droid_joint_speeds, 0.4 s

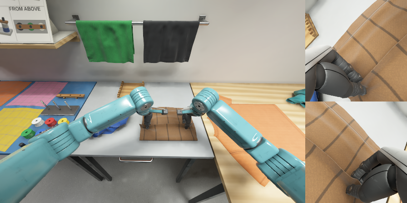R joints 49 27 -42 102 33 -97 44, 512 -167 786, -32 0 -95, 95 -1 -32, 0, tips 15 42 124, 21 55 125, 4 52 125. L joints 65 12 -66 88 37 -94 62, 514 25 786, -32 1 -95, -95 1 32, 0, tips 13 -40 126, 20 -50 126, 4 -51 126. Torso joints 234. Base. Head 0 45. Camera 180 0 1290, 71 0 -71, 0 -100 0

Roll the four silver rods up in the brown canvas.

[-0.03, 0.03, -0.01, 0.05, -0.11, 0.11, 0.02, 0.85, 0.000, -0.024, 0.003, 0.000, 0.018, 0.003, 0.000, 0.015, 0.001, -0.02, 0.03, -0.03, 0.06, -0.13, 0.08, 0.04, 0.90, -0.001, 0.027, 0.001, 0.001, -0.013, -0.001, -0.001, -0.009, -0.001, 0.000, 0.000, 0.000, 0.000, 0.00, 0.00]
